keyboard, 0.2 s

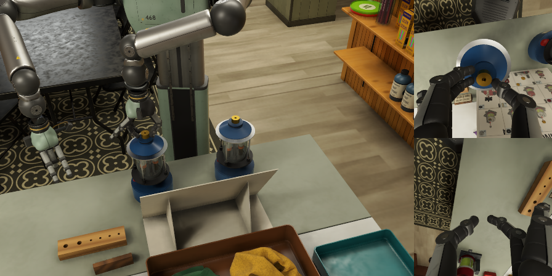R -536 943 1044, 0 100 0, 60 0 -80, 15, tips 0 -17 145, 23 96 135, 0 16 147, -23 103 129. L -225 866 1096, 0 100 3, 100 0 6, 31, tips 0 25 145, 23 -23 147, 0 -24 147, -23 -102 129. Base. Camera 1146, -1 63 78, 100 2 0

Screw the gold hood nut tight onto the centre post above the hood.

L> d2 w2 k1 q24 x8 thumb 0 -4 0 index 0 5 0 middle 0 5 0
